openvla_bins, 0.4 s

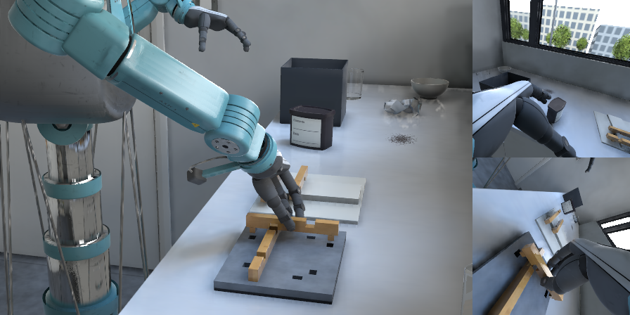R 87 99 1076, 41 89 21, 25 -33 91, 11, tips 15 34 124, 21 59 126, 4 61 125. L -29 -274 1634, 31 82 -49, -92 13 -36, 96, tips 15 12 123, 21 -106 124, 4 -106 125. Base. Camera 472, 0 -95 -30

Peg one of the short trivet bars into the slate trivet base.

127 130 128 128 128 128 0 128 128 128 128 128 128 128 128 128 128 128 128 128 128 128 255 128 128 128 128 128 128 128 128 128 128 128 128
